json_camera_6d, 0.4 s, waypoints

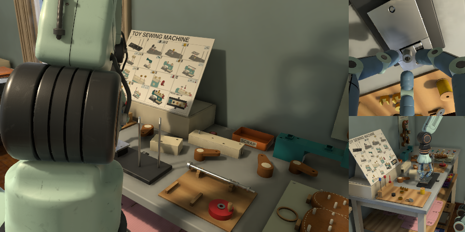R -205 43 856, -9 92 38, -100 -9 -3, 24, tips 0 -19 146, 18 10 146, -18 10 146. Base. Camera 435, 5 -93 -37
{"arm": {"position": [-0.205, 0.043, 0.856], "rotation": [-0.007, 0.379, -0.925, -0.996, -0.087, -0.029], "gripper": 0.024, "thumb": [0.000, -0.019, 0.146], "index": [0.018, 0.010, 0.146], "middle": [-0.018, 0.010, 0.146]}, "base": [0.000, 0.000, 0.000]}

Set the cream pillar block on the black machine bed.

{"arm": {"position": [-0.182, 0.035, 0.859], "rotation": [-0.202, 0.350, -0.915, -0.978, -0.118, 0.171], "gripper": 0.077, "thumb": [0.000, -0.046, 0.146], "index": [0.041, 0.023, 0.146], "middle": [-0.040, 0.023, 0.147]}, "base": [0.000, 0.000, 0.000]}
